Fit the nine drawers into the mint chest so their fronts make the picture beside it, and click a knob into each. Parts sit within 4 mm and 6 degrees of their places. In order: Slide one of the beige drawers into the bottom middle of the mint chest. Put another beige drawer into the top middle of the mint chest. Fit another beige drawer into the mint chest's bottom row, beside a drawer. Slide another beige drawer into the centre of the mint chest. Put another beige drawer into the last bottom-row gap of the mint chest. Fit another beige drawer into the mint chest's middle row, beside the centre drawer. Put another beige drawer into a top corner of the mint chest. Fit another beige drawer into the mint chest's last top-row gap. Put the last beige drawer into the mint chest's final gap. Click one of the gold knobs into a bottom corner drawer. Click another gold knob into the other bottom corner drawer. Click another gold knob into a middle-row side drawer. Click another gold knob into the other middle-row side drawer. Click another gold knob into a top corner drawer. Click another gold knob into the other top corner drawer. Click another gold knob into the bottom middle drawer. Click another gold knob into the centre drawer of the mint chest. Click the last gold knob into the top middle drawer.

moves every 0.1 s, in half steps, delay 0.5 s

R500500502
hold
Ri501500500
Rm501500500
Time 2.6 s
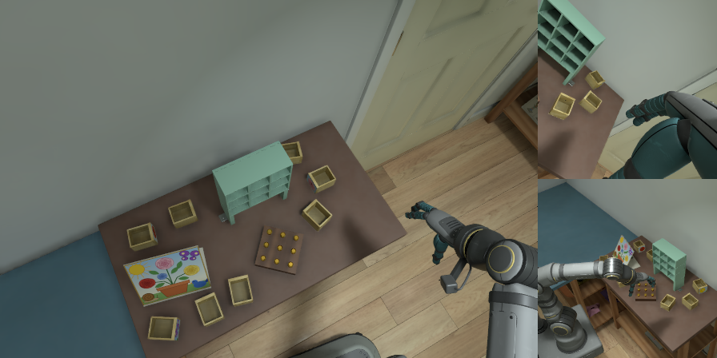C566 R580688301500600500467500595081t513490603i520589604m505590605e572658203

Ri502500500m502500500
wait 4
R502500502500498500500i500499500
R510498504498492498500t500506501i500492501m500494500
R518496508494480498500t500509501m500490500
R526496513490466498500i500493501m500495500
R532496517488450498500i500497500m500495500
R536496517490434500500t500504501i500497500m500498500
R538494517492422500500t500509501i500495500m500495500
R540494513500416500500t500502500i501500500m500499500
R540496509508416500500t500498499i500502500
R536496505516422502500
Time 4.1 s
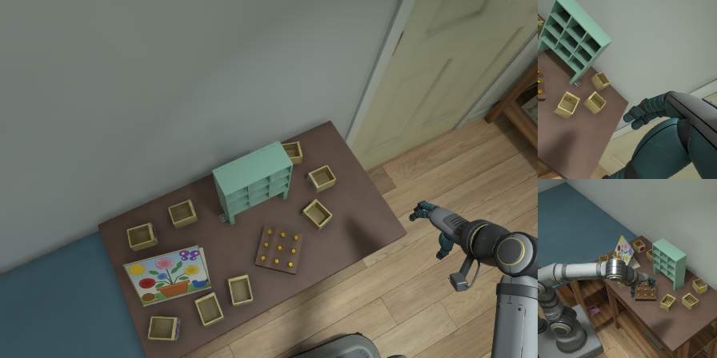C566 R583687302501600497458503591072t513497604i520581605m505582605e574657208

R532498503518434502500i500501500
R526498503516450502500t500499500
R520498502512464502500
R512498502508478502500
hold
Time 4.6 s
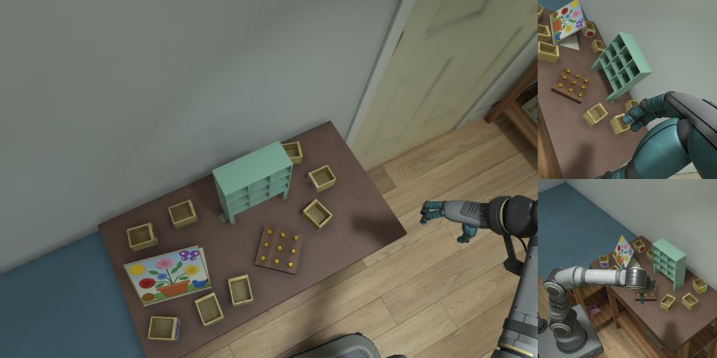C566 R590686304504600495420507559062t513503605i520578606m505579605e580659227

hold
hold
R486504502
R470510501500498500500
R444518503500494500500
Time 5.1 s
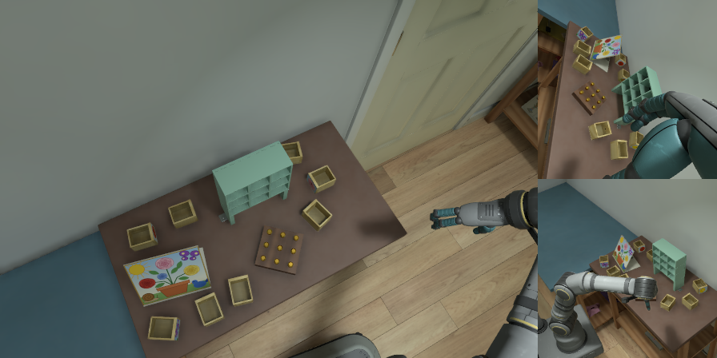C566 R597686305502600508402500520068t513499604i520579605m505580605e584661235

R424524504500490500500
R400532506500484500500
R380536507500476502500
R366542507500470504500
R362544509500466504500
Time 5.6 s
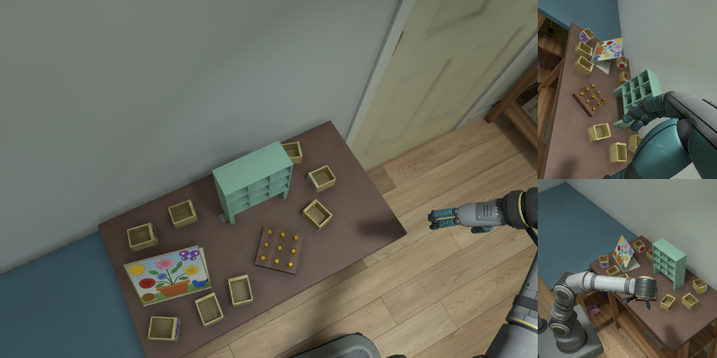C566 R595686305501600509402500518068t513499604i520579605m505580605e584661234

R360546507502466504500
R360546507506468504500
R358546505512474504500
R358546505516478504500
R362544503516482504500
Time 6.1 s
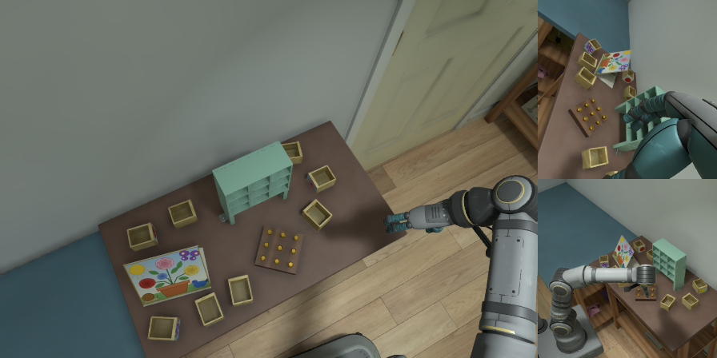C566 R573693307500600509400499505068t513499604i520579605m505580605e579659230

R366542503514486502500
R380538505510488502500
R398532506506490502500
R422526504
R444518503
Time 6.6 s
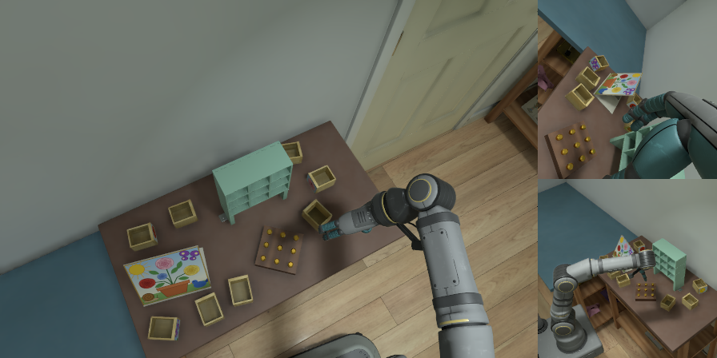C566 R541703308495599514402497482068t513499604i520579605m505580605e574660232

R466510501
hold
hold
R502500502
hold
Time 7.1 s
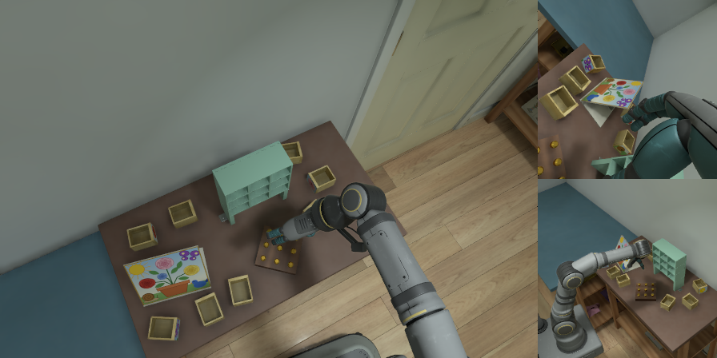C566 R516712309492598520404498473068t513499604i520579605m505580605e570661236

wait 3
R502498502
hold
hold
R502500502
hold
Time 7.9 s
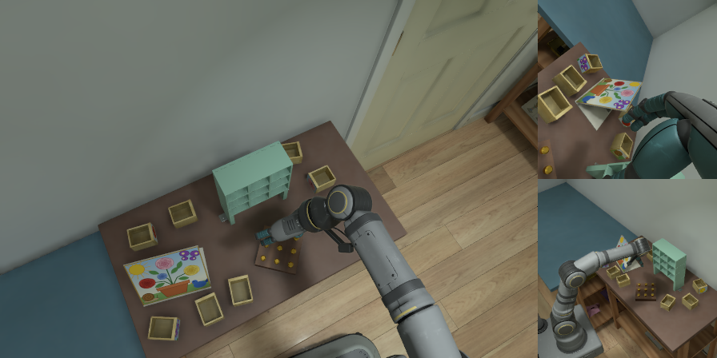C566 R512713309492598520404497473068t513499604i520579605m505580605e569662238

hold
R492514496494500500500
R482532490488500498500
R466554483476500493500
R454572479464500491500
R441594475452500487500
R433610470444500485500
R427618466440502483500
R427620464442504481500
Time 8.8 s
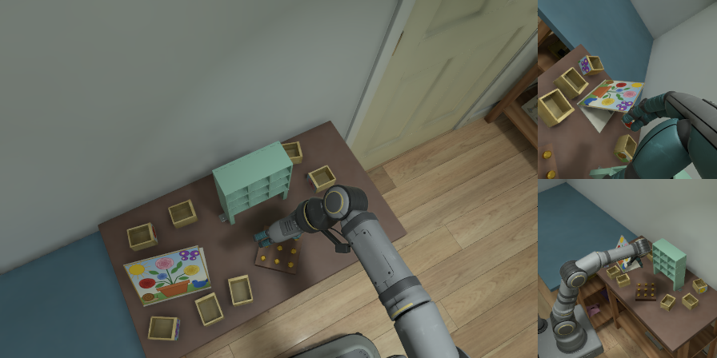C566 R511715309492598517404497473068t513499604i520579605m505580605e568663239

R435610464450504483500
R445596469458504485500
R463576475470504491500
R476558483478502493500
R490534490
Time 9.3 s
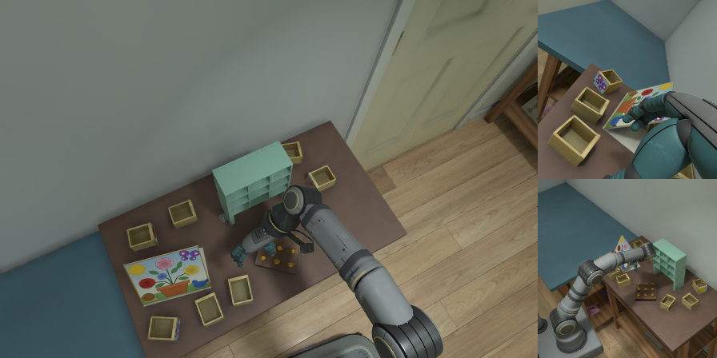C566 R497738301503597477403497475068t513499604i520579605m505580605e560673254

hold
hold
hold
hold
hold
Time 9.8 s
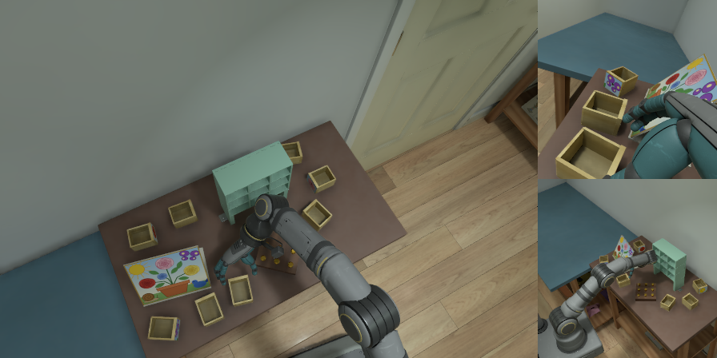C566 R487756294511587452403500477068t513499604i520579605m505580605e550690265

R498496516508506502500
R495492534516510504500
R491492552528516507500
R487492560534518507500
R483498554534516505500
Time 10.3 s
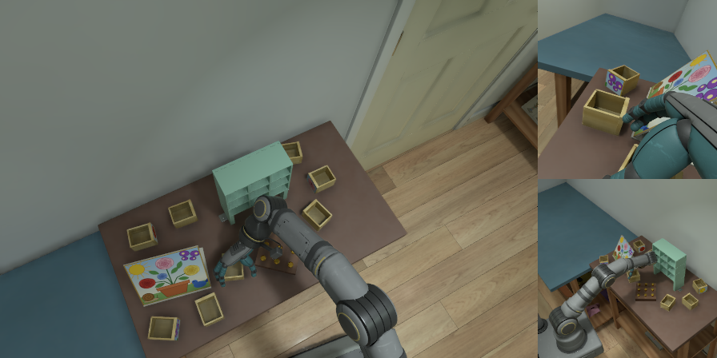C566 R487757294511587451403500477068t513499604i520579605m505580605e549692265

R483502540526512503500
R487502524516508502500
hold
hold
hold
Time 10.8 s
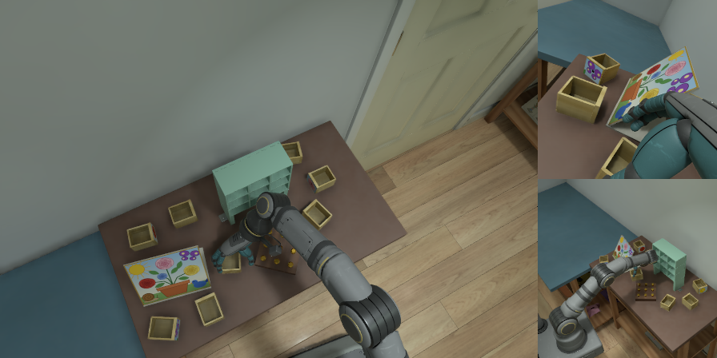C566 R484757303504594465401499486068t513499604i520579605m505580605e550690265

hold
hold
hold
R502500498
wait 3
R498514508500502500500
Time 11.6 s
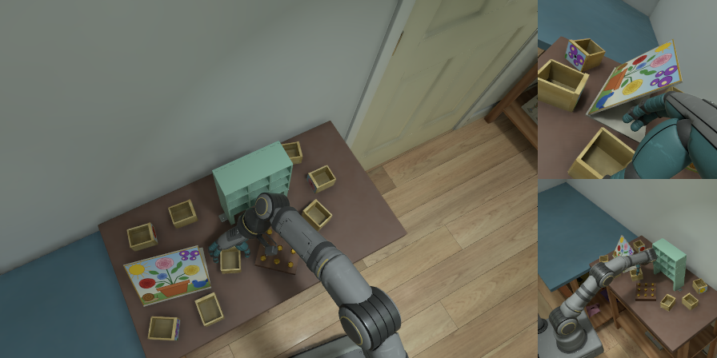C566 R482757308502597474400499491068t513499604i520579605m505580605e550689264

R494528516500504500500
R492542518500506498500
R494544516500506498500t500503500i500498500m500497500
R498544508t500506500i500496500m500495500
R500540502i500496500
R502526498t500505500i500496500m500495500
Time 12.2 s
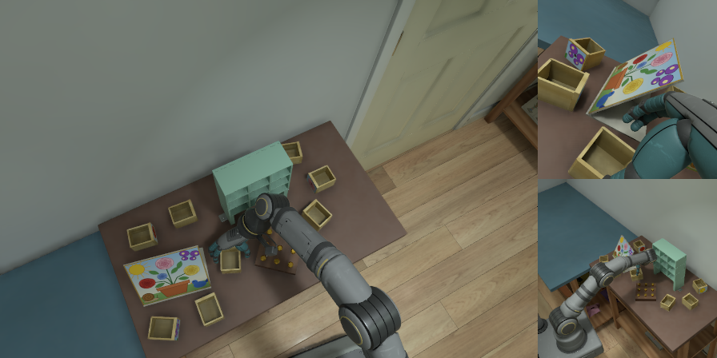C566 R482758308502597474400499491068t513499604i520579605m505580605e550689264

R502512498t500505500i500496500m500495500
Rt500505500i500496500m500495500
Rt500505500i500496500m500495500
Rt500501500i500495500m500498500
R500498500t500499500m500501500
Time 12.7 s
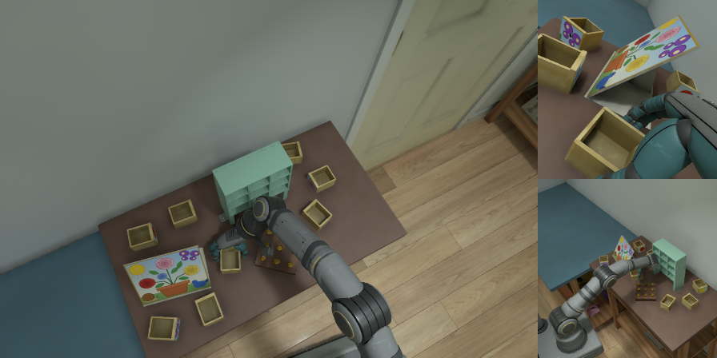C566 R481768310502597474400501494059t513504604i520576605m505575605e548695267

Rt500504500i500499500m500498500
Rt501513499i499497500m500494499
Rt501521497i499493499m500490498
R502492500500502502500t501522497i499491499m500490498
R502478500t501522497i499489499m500488498
R502470502500510500500
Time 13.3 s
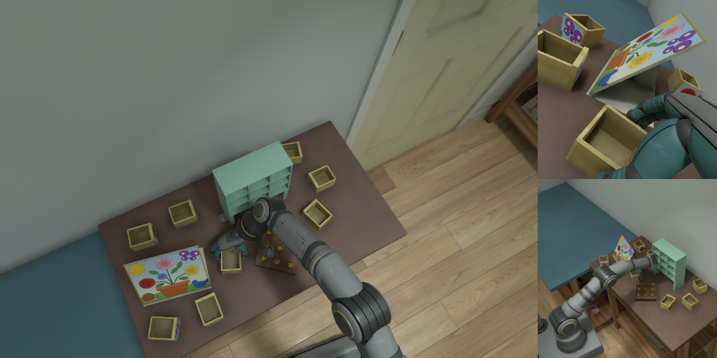C566 R481769310502597474400500494052t513507604i520570605m505571605e548695267

R502472504500522498500
R504480508502540494500
R506486512504560490500
R506488514508574486500
R506492512510582482500
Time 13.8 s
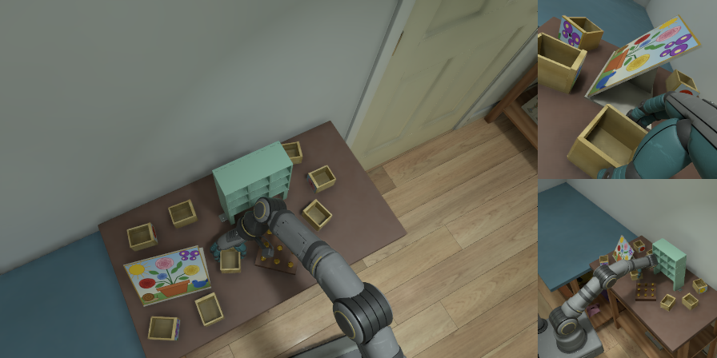C566 R481767310501597474400500495048t513510604i520570605m505570605e548695266

R508492512512584484500
R510494510512586490500
R512496510512586498500
R512498508510584506500
R512500508508582514500
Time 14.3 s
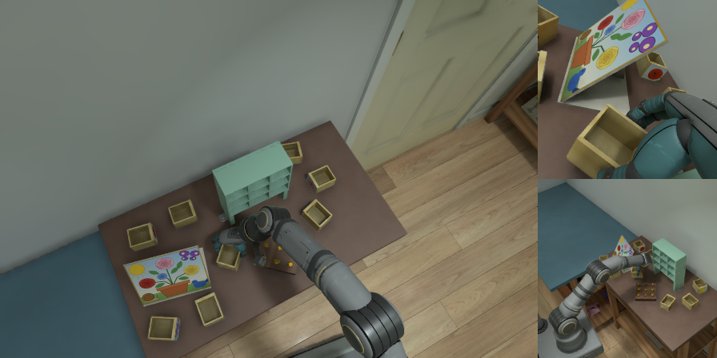C566 R481763312498597477406506534048t513510605i520570605m505570605e549685260

R514502506504580518500
R514504506502576518500
R514506506500568514500
R510508506500558510500
R508508506500548506500
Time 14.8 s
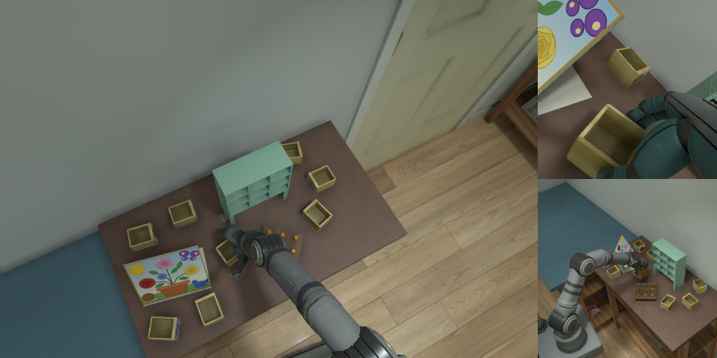C566 R483763314490599488445505584048t513510605i520570605m505570605e543675246

R504514504500534504500
R502524502
R502526502500508500500
R502518502
hold
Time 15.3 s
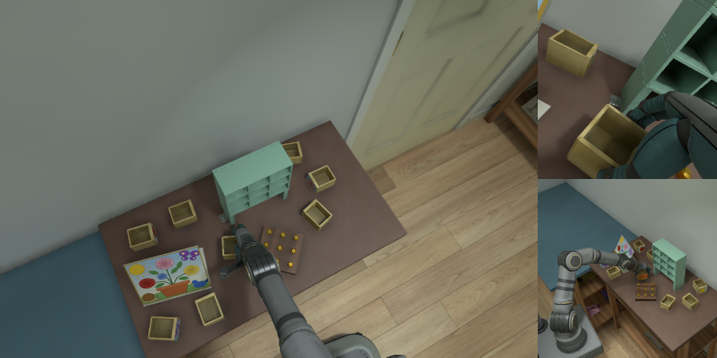C566 R485764316475597498494501600048t513510605i520570605m505570605e531677232

R502502500
hold
hold
Rt500511499i500495500m500494499
Rt500501500i500499500m500499500
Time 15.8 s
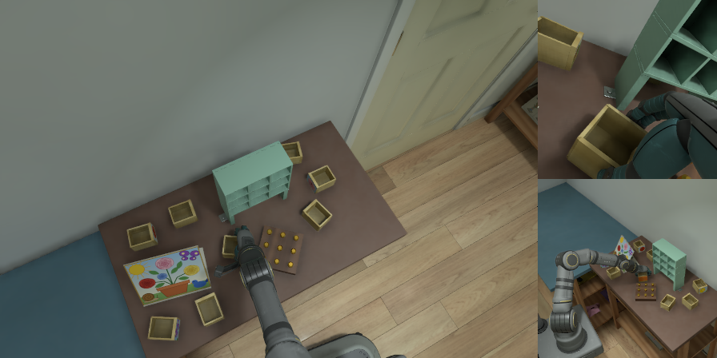C566 R485768317474597501506501600048t513510605i520570605m505570605e525683228

Rt500499500i500501500m500501500
Rt500499500i500502500m500502500
Rt500499500i500503500m500502500
Rt500498500i500503500m500503500
Rt500496500i500503500m500503500
Ri500501500
R502500502500500502500t500496500i500502500m500503500
R504500500500500508500t500498500m500502500
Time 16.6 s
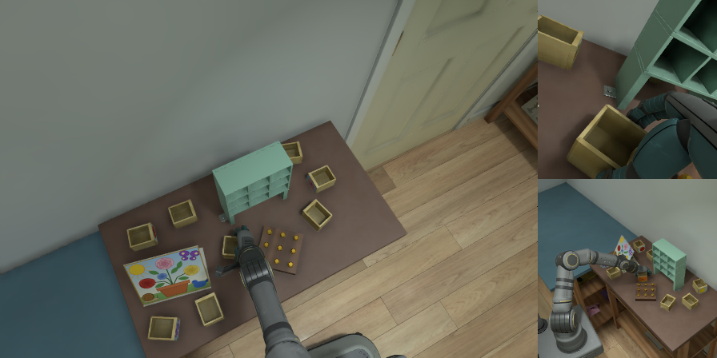C566 R485769316474597501506501600053t513507605i520572605m505572605e525683228

R508502500502500512500
R510500500502500516500
R512502500502500518500
R510500500502500520500
R512502500502500520500
R510500500502500520500
R510500500502500520500
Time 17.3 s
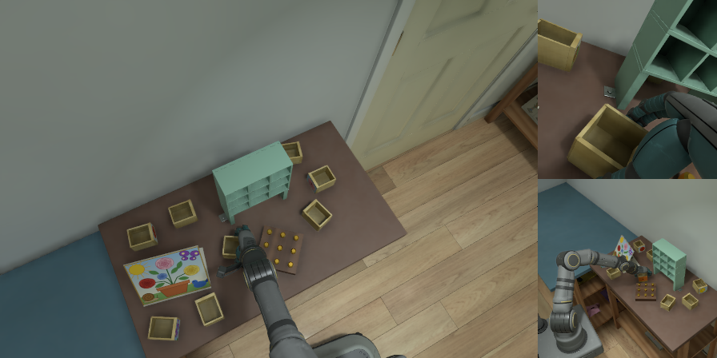C566 R486769316470595501506500600061t513503605i520576605m505576605e526681229

R510500500502502520500e571486558
R510498500501500522500e571492558
R510498500501500524500e569498554
R510498500501500524500e561502547
R510502498501500524500
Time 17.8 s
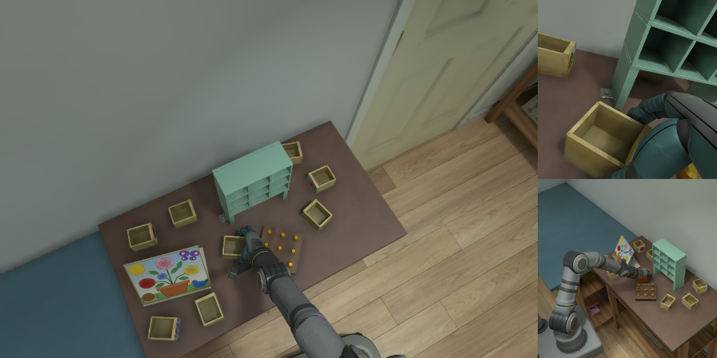C566 R487770316456590503506500600061t513503605i520576605m505576605e537675239

R508500500501500522500t500504500i500495500m500495500
R506500500500500520500
R504500500500500514500t500504500i500495500m500495500
Rt500504500i500495500m500495500
R502500500t500504500i500495500m500495500
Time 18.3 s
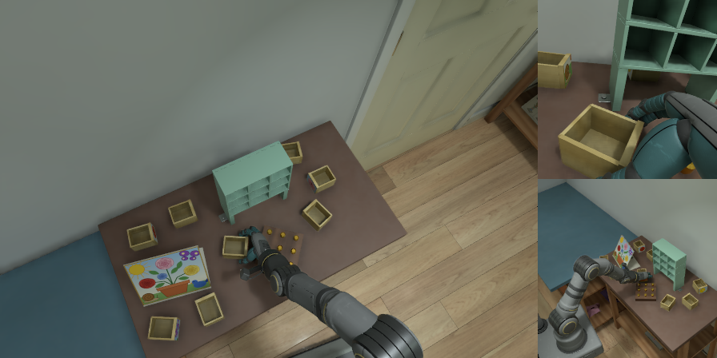C566 R489769316442582505507499600061t513503605i520576605m505576605e551674250

Rt500499500i500499500m500495500
Rt500504500i500499500m500498500
Rt501513499i500495500m500496499
Rt501522498i499491499m500493498
Rt501522497i499490499m500491498
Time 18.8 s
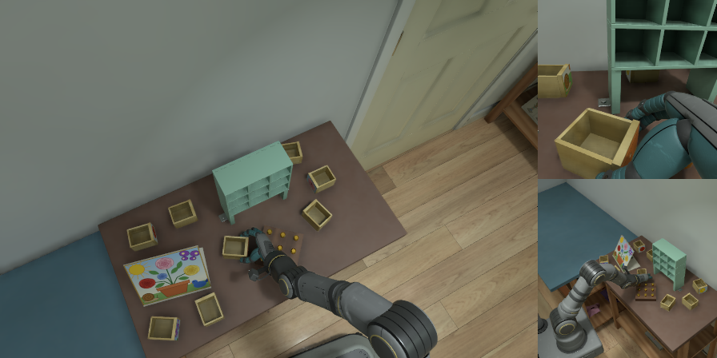C566 R490769316434575505507500600051t513506605i520570605m505570606e559675256

R502492500t501522497i499488499m500489498
R502478500
R504468500500506500500
R508466502500514502500
R514468502502524502500
R524466505504534504500
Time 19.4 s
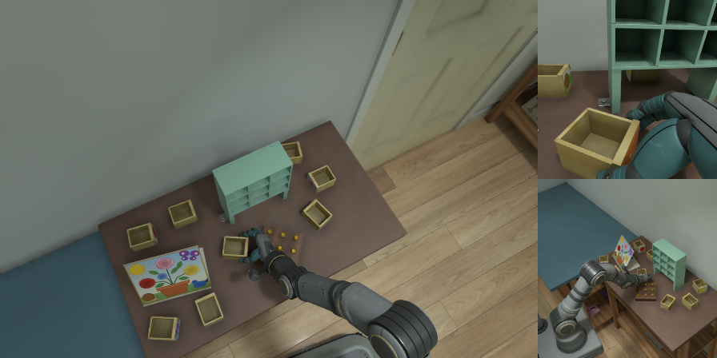C566 R490769316434575505507500600048t513508605i520569605m506569605e559675256

R530464509508542504500
R536466511510550506500
R540468515510556508500
R542470517508558508500
R544470521504558506500
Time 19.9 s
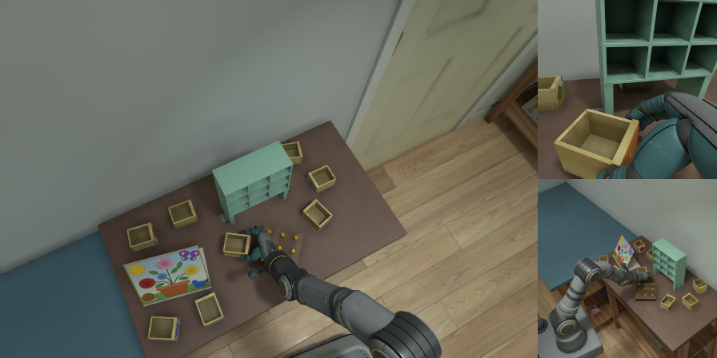C566 R491763317434574512516499599048t512508605i520568606m506569605e558672251

R542472521500556504500
R540474519494554502500
R538476519490550500500
R532478519488548498500
R528480519490548498500
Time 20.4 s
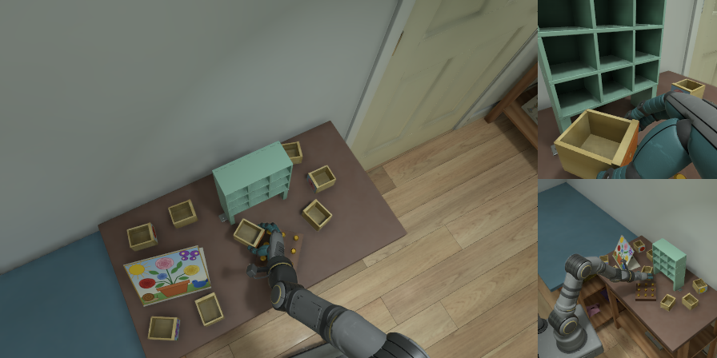C566 R499756320440569541553495585048t512508605i520568606m506569605e553668243

R516486518492540498500
R503492522496526500500
R496496520498512500500
R496498514
Rt503522496
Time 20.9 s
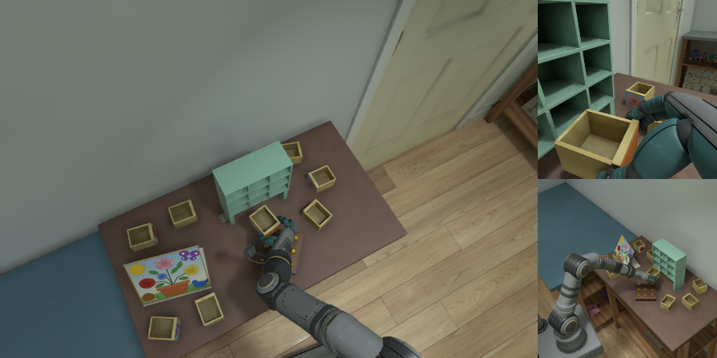C566 R508750325459571557581499559048t512508605i520568606m506569605e552668241

hold
hold
hold
R498498508
R492496516
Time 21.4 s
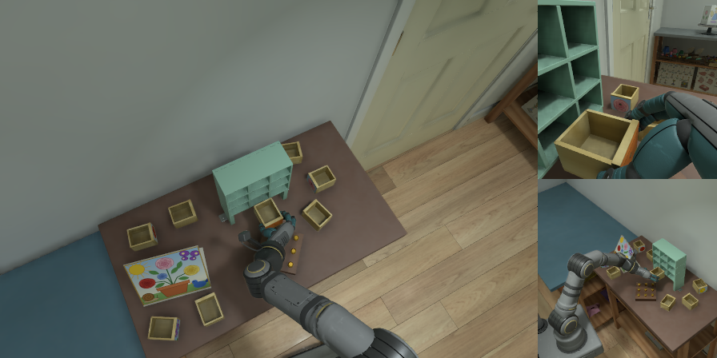C566 R509749329469573561589500545048t512508605i520568606m506569605e549671245

R489496524
R487498528
R485498532
R483500534
R483500536
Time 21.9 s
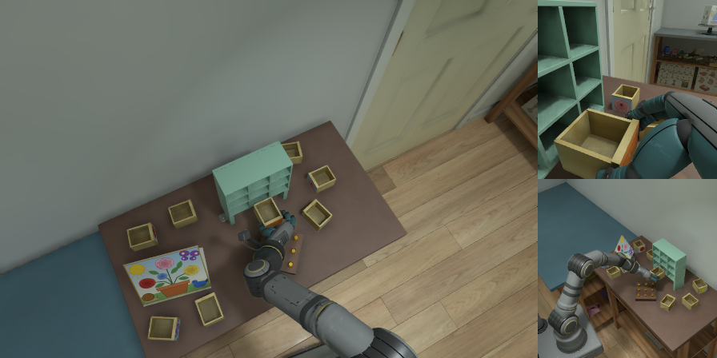C566 R508749329469573561589500546048t514508604i520569606m506569605e549671245

R483500534t500516498i499491499m499492498
R487500528t500505500i500497500m500497500
R492500520t500499500i500501500m500501500
R496500512t500499500i500502500m500502500
Rt500499500i500502500m500502500
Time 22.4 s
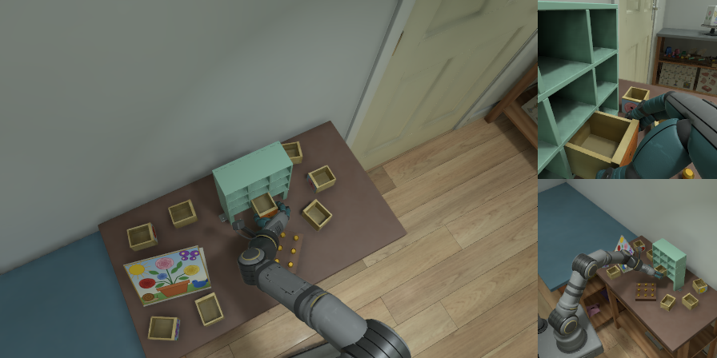C566 R505749336469573561589500545048t514508604i520569606m506569605e547675248

hold
Ri500501500m500501500
hold
Rt501496500i500503500m500504500
Rt500497500i500504500m500504500
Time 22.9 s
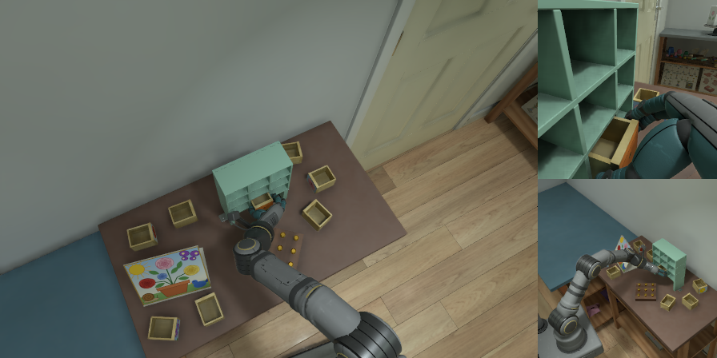C566 R503749341469573561589500546052t513506604i520570606m506570606e545678252

hold
Rt499500500
R502500498t499499500i500502500m500502500
R508500488
R513498474t500499500
R519498464
R517498460
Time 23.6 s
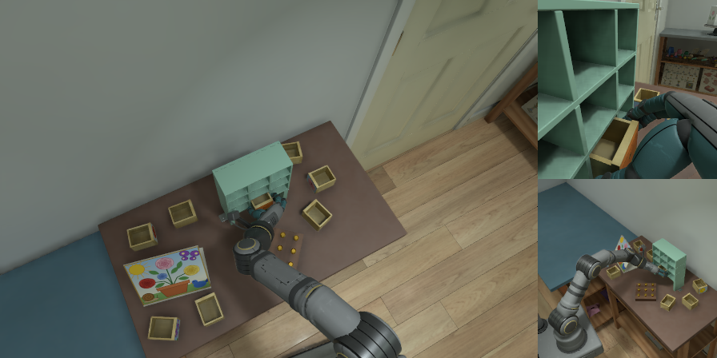C566 R503749341469573561589500546059t513503604i520575606m506575606e545679252

R505502464498502498500
R487506472
R470510485
R464510501498500498500
R468506517
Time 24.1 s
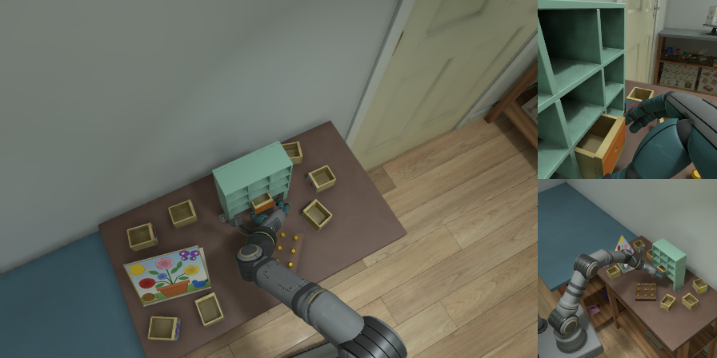C566 R505749336469573561589500546062t513502604i520576606m506576606e546676250

R475502529498500500500
R483500532
R487500528
R492498518
R496500512
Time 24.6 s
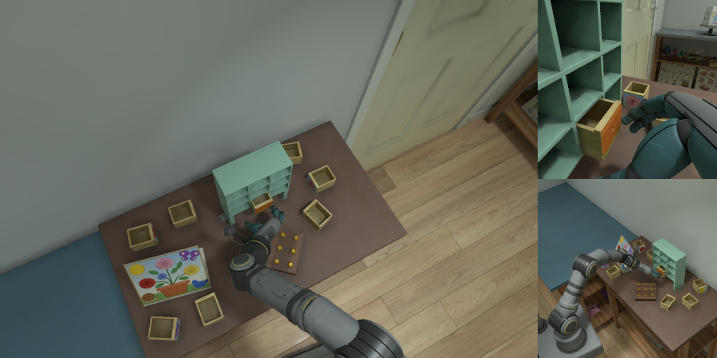C566 R500750332470574560589499545062t513502604i520576606m506576606e544676248

hold
hold
hold
R506500492i500501499
R512498480500500500500
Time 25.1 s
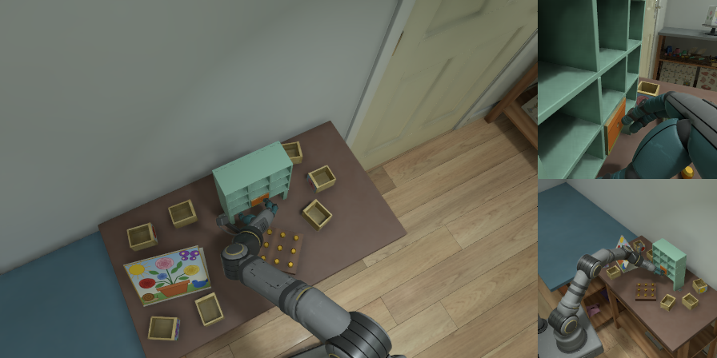C566 R497751338470574560589500545062t513502604i520576606m506576606e542681252

R521488462
R527472451
R536448435
R540428425
R542420423
R538426431
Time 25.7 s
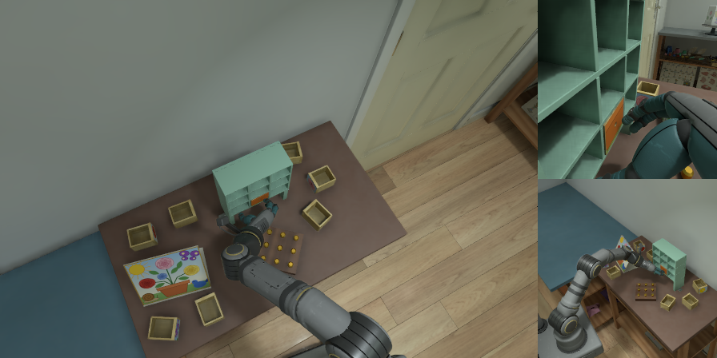C566 R497751337470574560589500545062t513502604i520577605m506576606e542680252

R531440445
R523456461
R515474478
R506488490
hold
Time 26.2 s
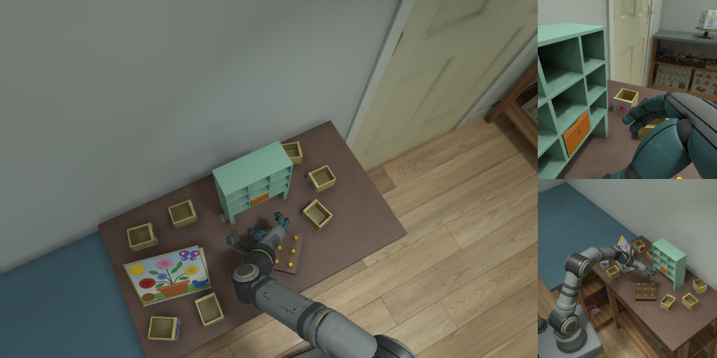C566 R504740323470574560589500545062t513502604i520577605m506576606e551668241

hold
hold
B502503502
B506514508
B512528515
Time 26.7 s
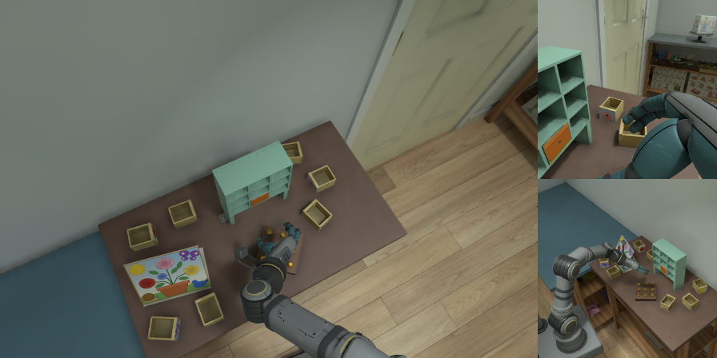C566 R509731314470574560589500545062t513502604i520577605m506576606e557662232

B517541522
B521548526
B522551528
B521549527
B518541523
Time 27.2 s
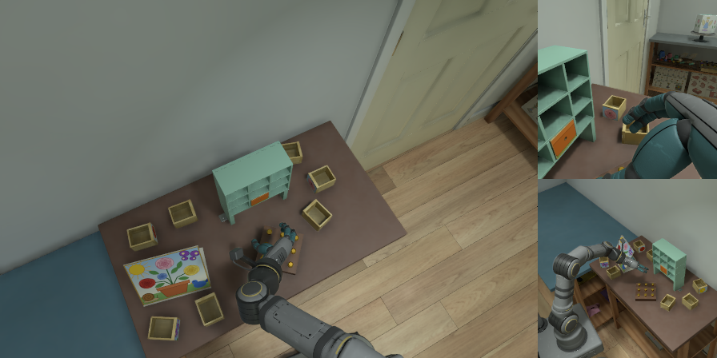C566 R506730314469574560589500545063t513502604i520577605m506576606e554662232

B513529516
B506515508
hold
hold
hold
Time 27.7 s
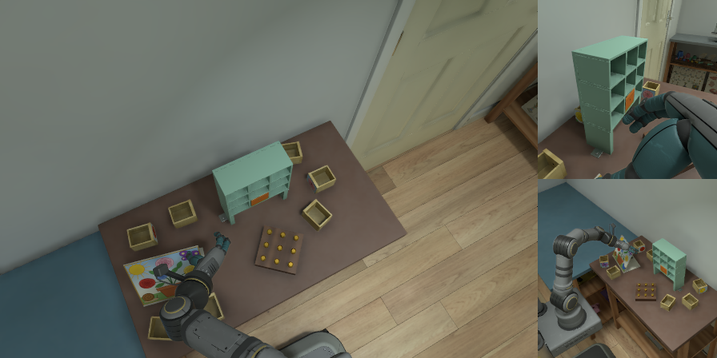C566 R464731307464574557584499554063t513502604i520577605m506576606e525662231

hold
hold
hold
R516502510500498498500i500500501m500501500
R532506521498496496500t500497500i500502501m500503500
